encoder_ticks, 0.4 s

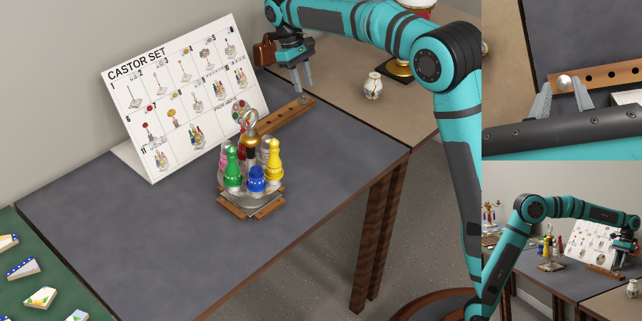R joints -8 26 80 -5 95 -12, 820 86 76, -35 -13 -93, -34 94 0, 34. Camera -358 830 1009, 68 -31 -66, -43 -90 -2
1959,2347,2963,1997,3124,1915,34

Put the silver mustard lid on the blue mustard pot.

1959,2356,2988,1997,3090,1918,34
